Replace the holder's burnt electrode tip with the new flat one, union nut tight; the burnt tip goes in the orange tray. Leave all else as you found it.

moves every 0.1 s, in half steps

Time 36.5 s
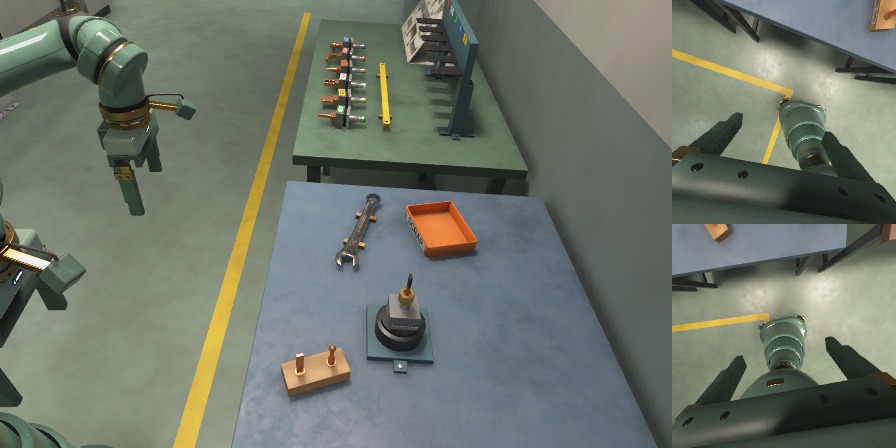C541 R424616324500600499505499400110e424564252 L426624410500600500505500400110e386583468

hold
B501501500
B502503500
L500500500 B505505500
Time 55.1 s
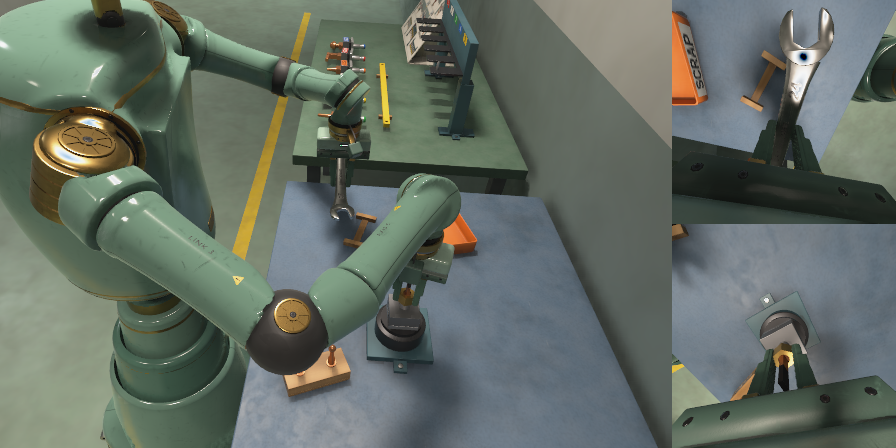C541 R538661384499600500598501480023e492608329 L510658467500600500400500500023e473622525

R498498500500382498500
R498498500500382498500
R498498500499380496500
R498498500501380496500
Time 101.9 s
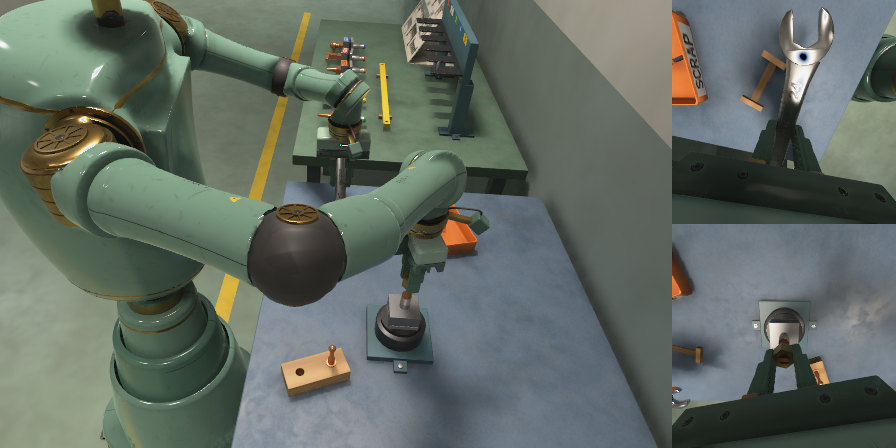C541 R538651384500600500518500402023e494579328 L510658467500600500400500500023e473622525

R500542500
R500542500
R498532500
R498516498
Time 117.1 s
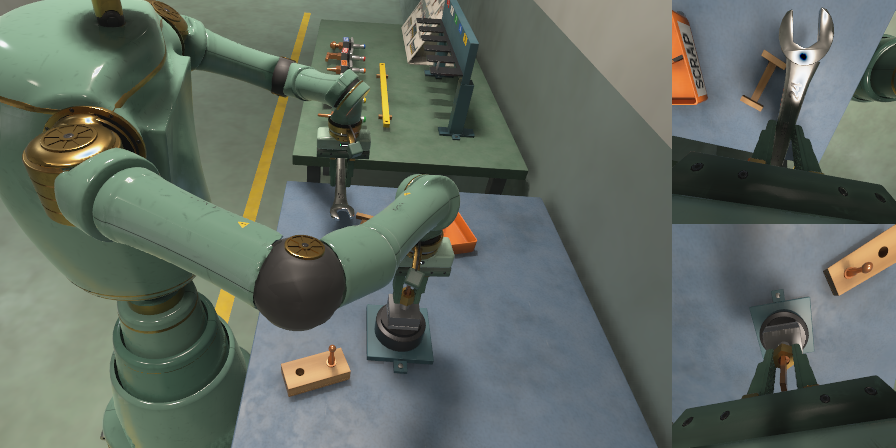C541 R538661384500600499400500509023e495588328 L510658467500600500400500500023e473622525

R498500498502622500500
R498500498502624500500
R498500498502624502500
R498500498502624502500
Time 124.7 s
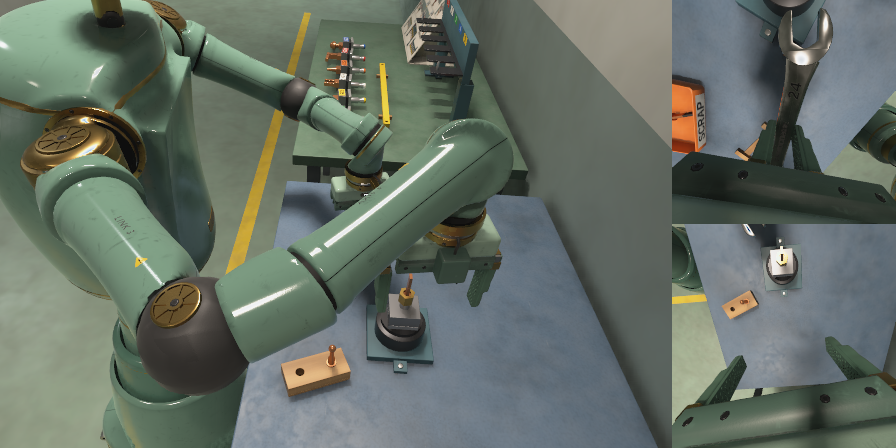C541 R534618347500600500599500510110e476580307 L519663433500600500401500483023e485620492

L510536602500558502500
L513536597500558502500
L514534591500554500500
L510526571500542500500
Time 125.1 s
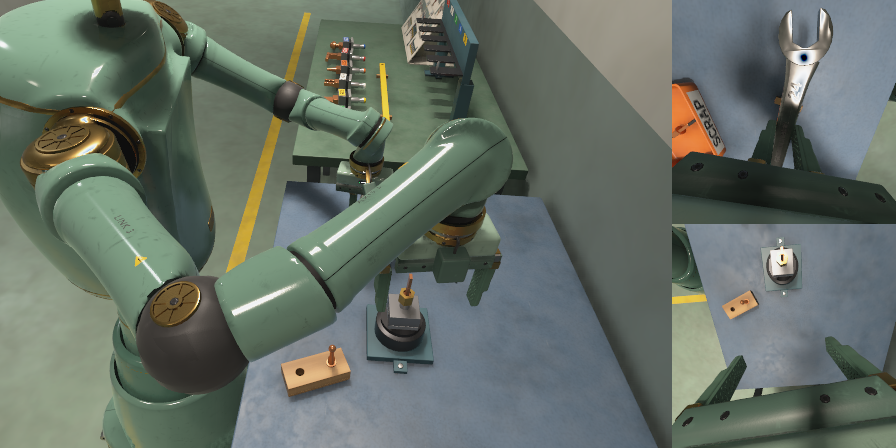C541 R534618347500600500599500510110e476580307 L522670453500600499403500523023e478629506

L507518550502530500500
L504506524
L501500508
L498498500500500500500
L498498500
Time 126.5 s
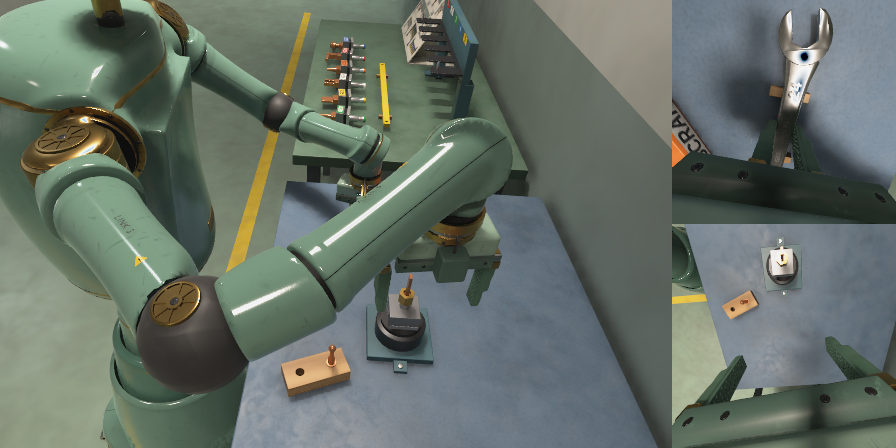C541 R534618347500600500599500510110e476580307 L522683457500600500405500532023e472637507

L500506500500500500523
hold
hold
hold
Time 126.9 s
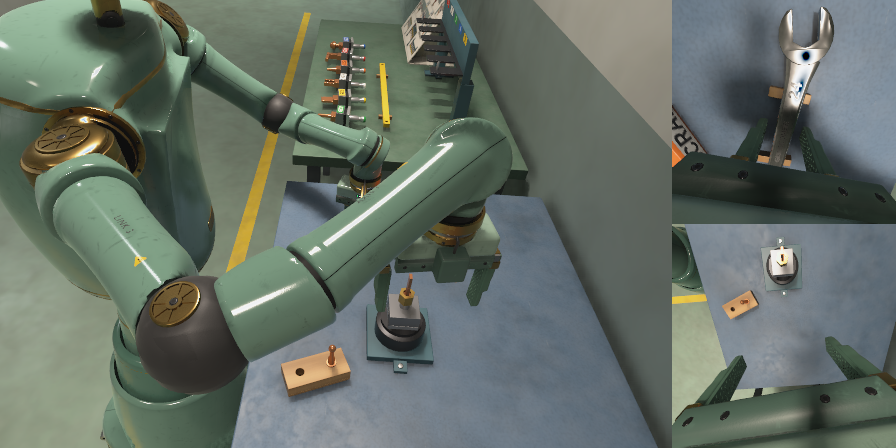C541 R534618347500600500599500510110e476580307 L522684457500600500405500532046e471637507

hold
hold
L498474500
L498446500500500500540
L500424502500500500540
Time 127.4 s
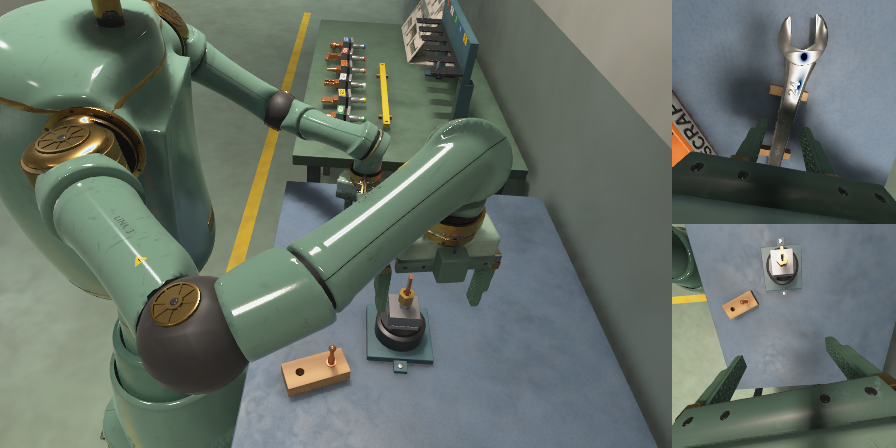C541 R534618347500600500599500510110e476580307 L522678457500600500405500532051e473635508

L500414500500500500540
L500414500500500500528
L498422500
L498438502
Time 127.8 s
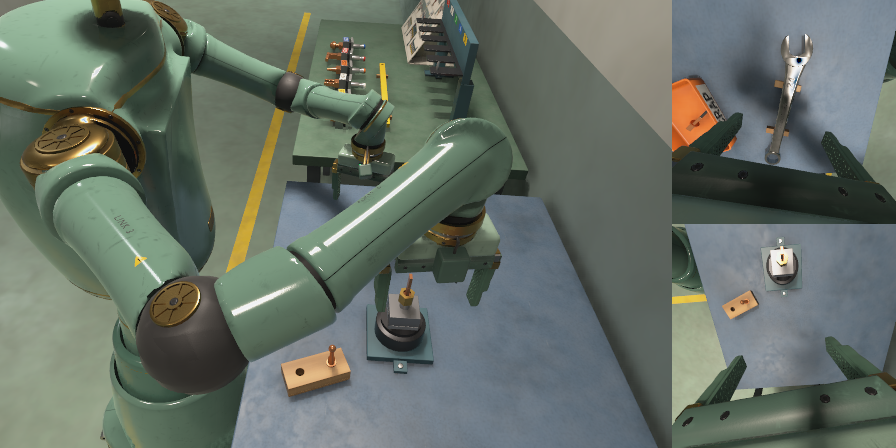C541 R534618347500600500599500510110e476580307 L522662457501600500405501532110e479624512

L498456502
L498478500500498502500e506486499
hold
hold
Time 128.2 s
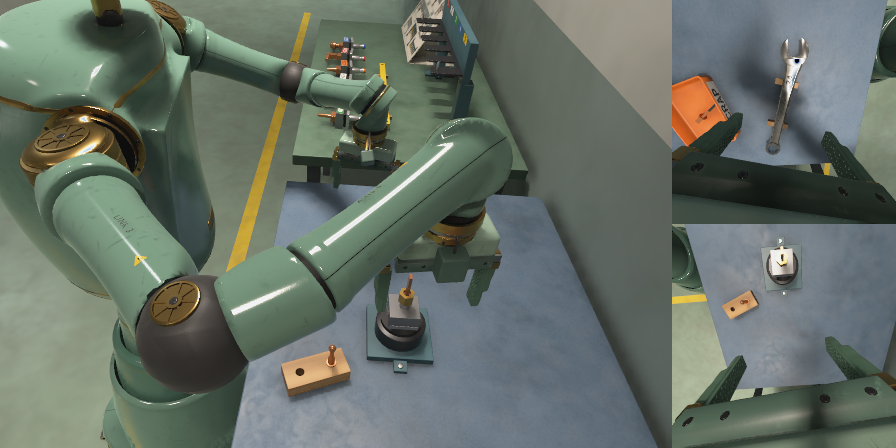C541 R534618347500600500599500510110e476580307 L522656457500600500405500532110e481620512

hold
L500498500
hold
hold
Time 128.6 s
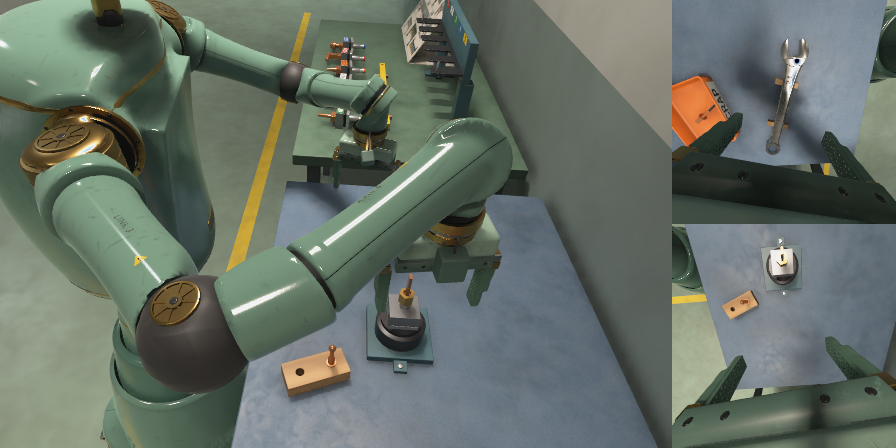C541 R534618347500600500599500510110e476580307 L522656457500600500405500532110e481620512

hold
hold
hold
hold
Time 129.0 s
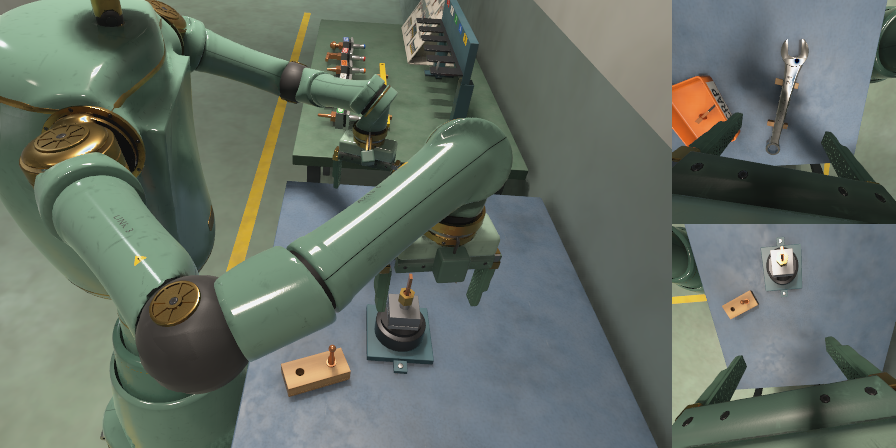C541 R534618347500600500599500510110e476580307 L522656457500600500405500532110e481620512

done
